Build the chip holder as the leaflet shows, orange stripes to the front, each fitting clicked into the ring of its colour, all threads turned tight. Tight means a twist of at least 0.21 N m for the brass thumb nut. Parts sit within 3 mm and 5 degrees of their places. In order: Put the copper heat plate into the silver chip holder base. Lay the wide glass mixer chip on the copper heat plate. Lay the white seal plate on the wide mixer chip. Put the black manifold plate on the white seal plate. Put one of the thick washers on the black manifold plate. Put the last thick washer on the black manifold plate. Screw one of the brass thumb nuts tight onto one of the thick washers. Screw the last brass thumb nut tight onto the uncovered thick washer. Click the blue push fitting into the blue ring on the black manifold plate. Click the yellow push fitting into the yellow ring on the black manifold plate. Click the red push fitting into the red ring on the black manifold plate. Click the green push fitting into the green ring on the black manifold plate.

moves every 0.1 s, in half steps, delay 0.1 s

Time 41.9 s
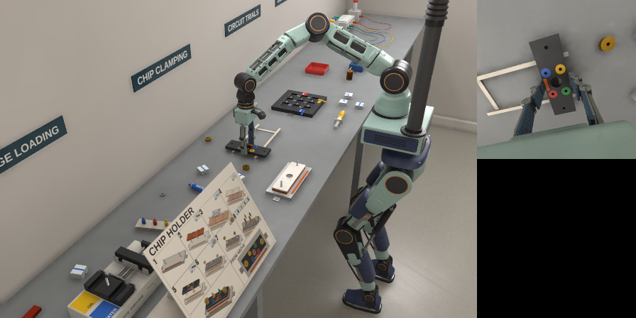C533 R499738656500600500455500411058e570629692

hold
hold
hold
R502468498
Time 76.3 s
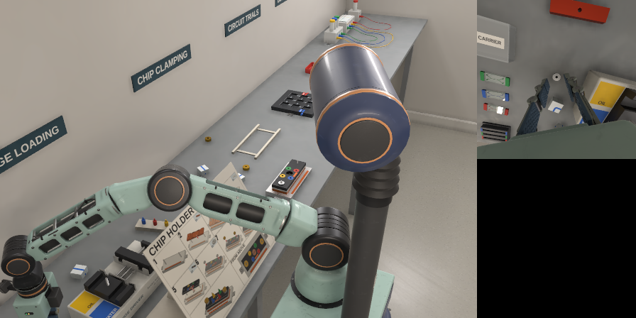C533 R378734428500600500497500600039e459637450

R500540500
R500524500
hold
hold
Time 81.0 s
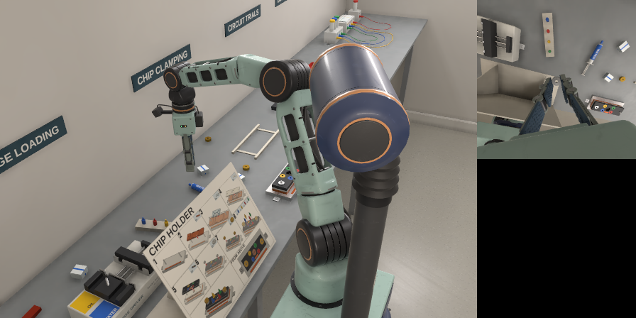C533 R458683544500600500496500600020e524594489

R574560548
R573568542500500500500
R571572539
R569574537
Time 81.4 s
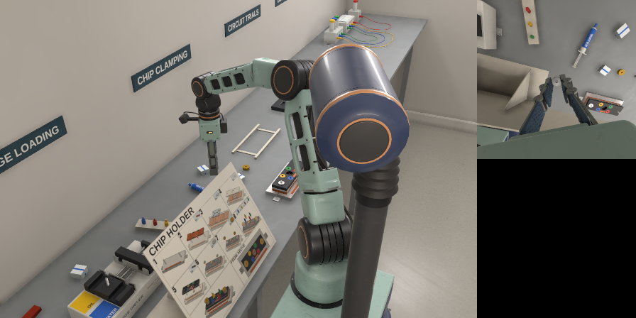C533 R474696555500600500496500600020e530597494

R567572533
R558560528
R542544521
R523524512
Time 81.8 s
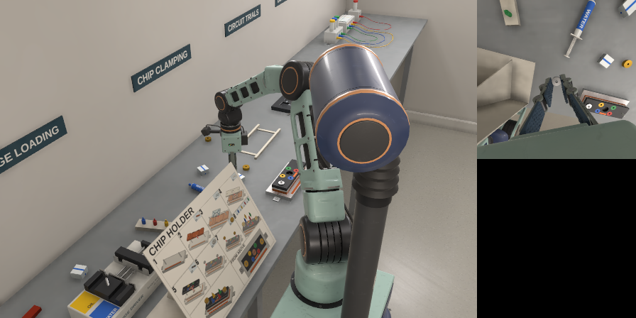C533 R487710562500600499496501600020e535600500

hold
hold
hold
hold
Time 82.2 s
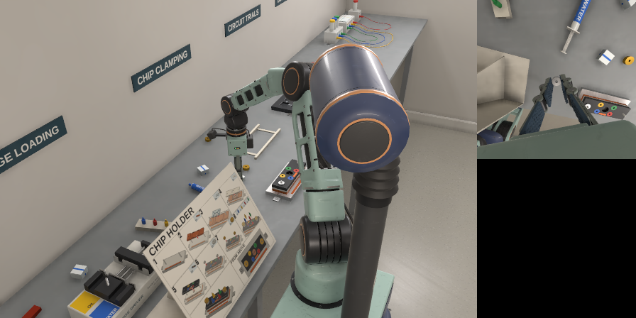C533 R491714564500600500496500600020e536601501

B499498500
B498494500
B497489500
B496485500
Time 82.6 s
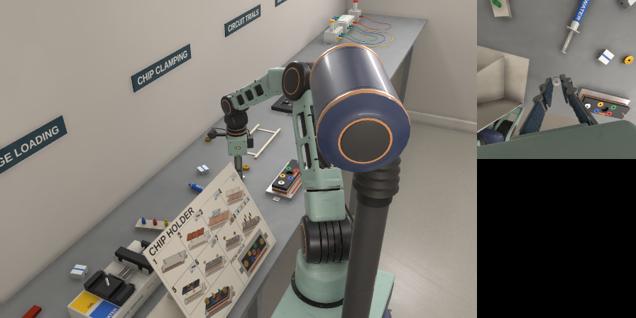C533 R492714565500600500496500600020e537601502

B495481500
B494478500
B492474500
B491471500
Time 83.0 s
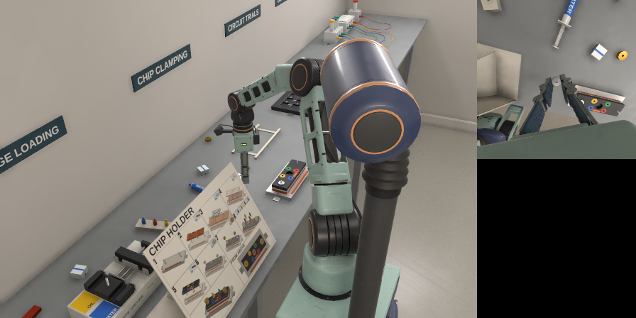C533 R498714571500600500497500600020e542601508

B491469500
B491467500
B490465500
B489463500
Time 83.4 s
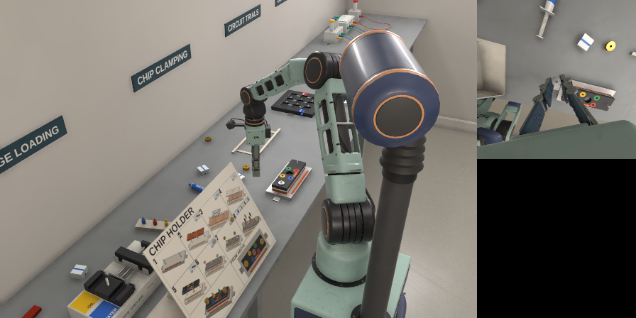C533 R507714581500600500497500600020e552601518

B489462500
B489461500
B489463500
B489463500
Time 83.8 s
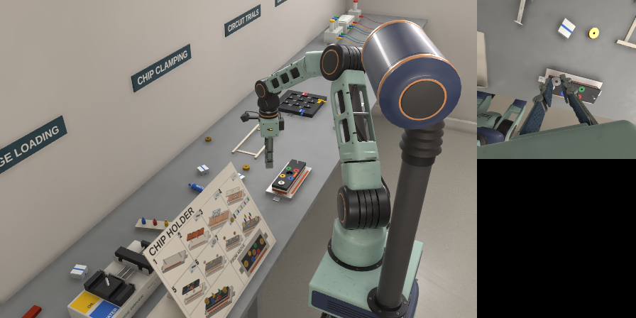C533 R518714591500600500497500600020e564601530

B490464500
B490465500
B491467500
B491470500
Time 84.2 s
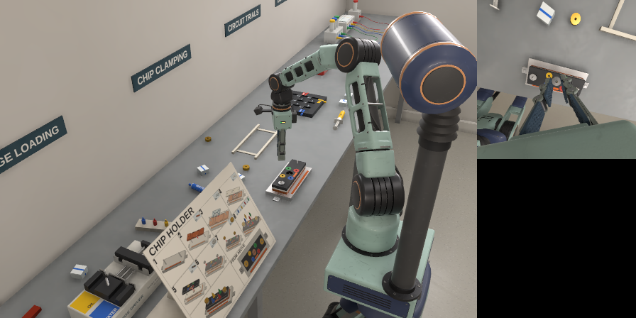C533 R531714605500600500497500600020e576601542

B492473500
B493476500
B494479500
B495483500
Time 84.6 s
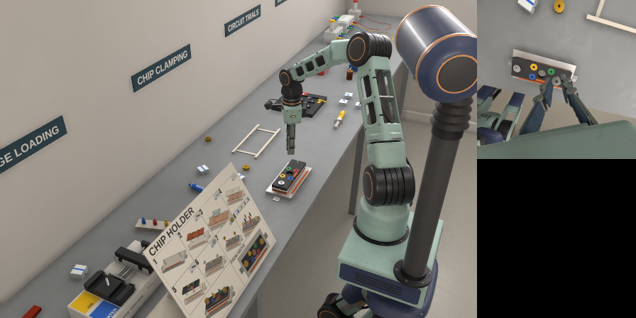C533 R540714614500600500497500600020e584601551

B496487500
B498492500
B499496500
hold
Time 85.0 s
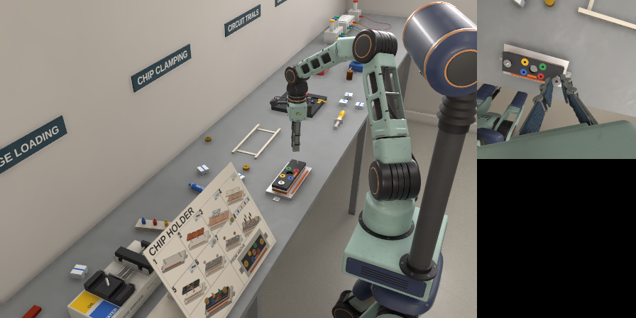C533 R544714618500600500497500600020e589601555

hold
R500502500
R498514500
R498526500
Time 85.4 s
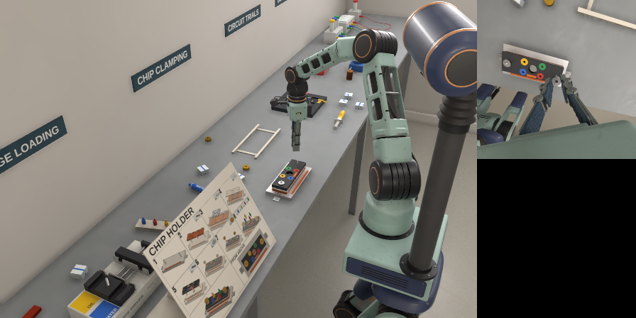C533 R544714618500600500497500600020e589601555

R496530500
R496524500
R498514500
hold
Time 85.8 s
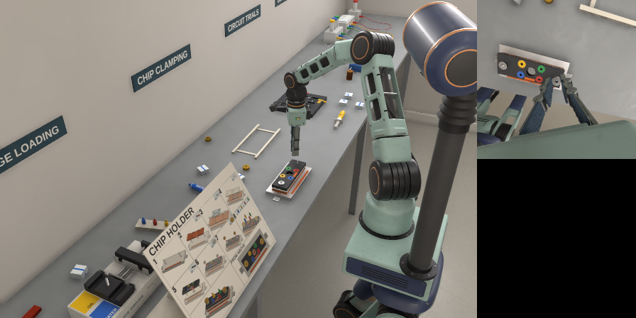C533 R544720618500600500497500600020e588604558

hold
hold
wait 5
R508510497
R516520497
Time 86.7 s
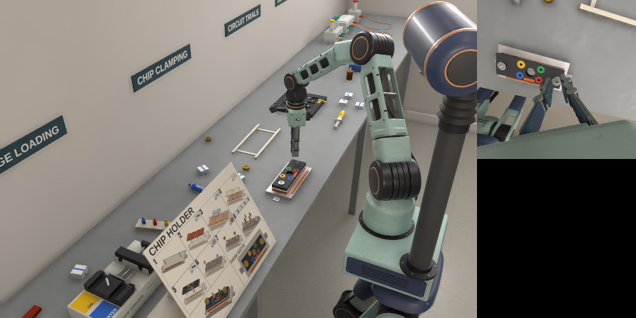C533 R544720618500600500497500600020e588604558

R516518497
R510512497
R504510498
R502510500
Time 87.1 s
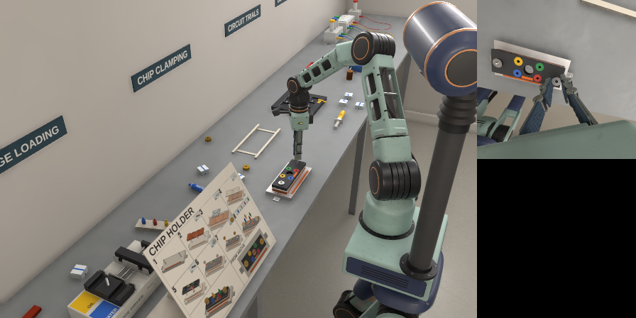C533 R546724618500600500497500600020e589604558

R500510500
R500512500
R500514500
R500514500
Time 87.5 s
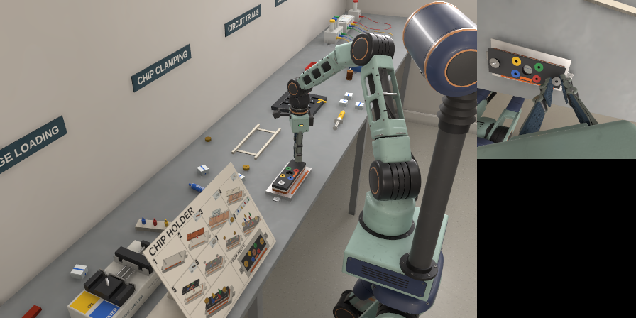C533 R547726618500600500497500600020e588605559

R500514498
R500514498
hold
hold
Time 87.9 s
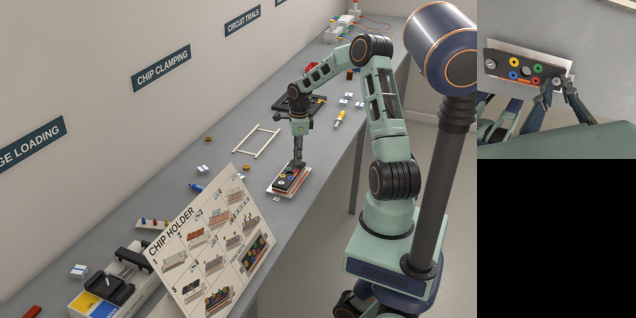C533 R547729617500600500497500600020e588606561

R500500500
hold
R500500500500498500512
hold
R500500500
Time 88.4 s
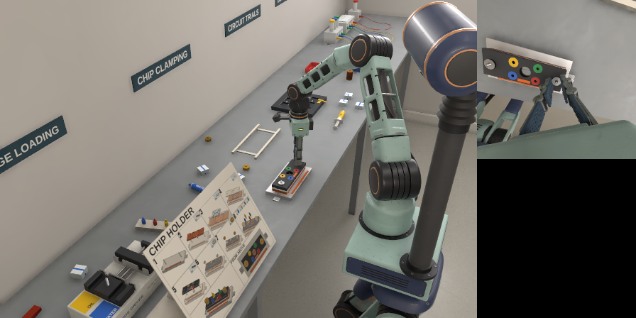C533 R547730617500600500496500600020e588606561

hold
hold
hold
R494474500
R484448503500498500512
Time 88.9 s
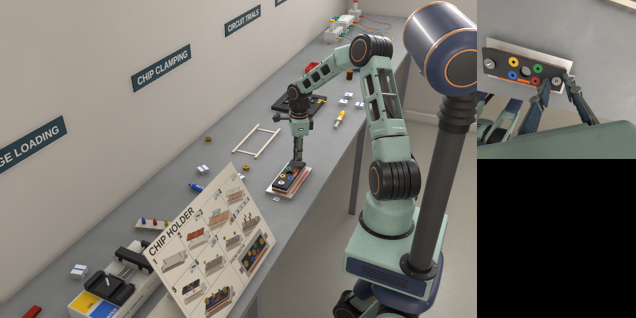C533 R547730617500600500496500600032e588606561

R456448505500494500500
R427468510500490500500
R409486513498488498500
R405496513500488498500
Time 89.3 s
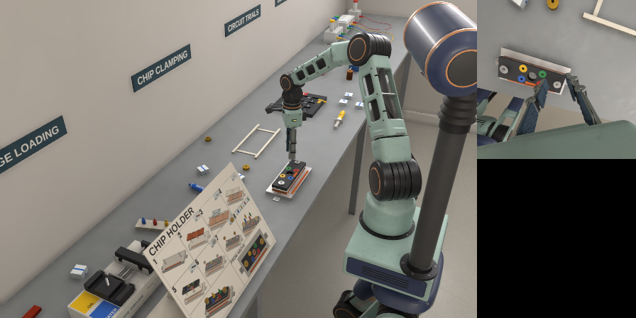C533 R538720619500600500491500600044e585605559

R403502514500486500500
R403502512500486502500
R405502513500486502500
R405504513502486502500
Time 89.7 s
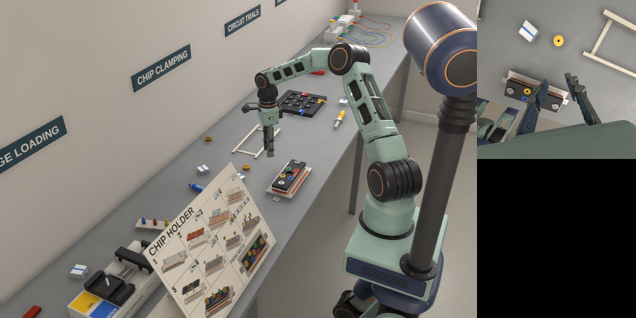C533 R517720621500600499482501598044e573614564

R413522511502488500500
R427540510502490500500
R454550508
R482546503500498502500e491532513
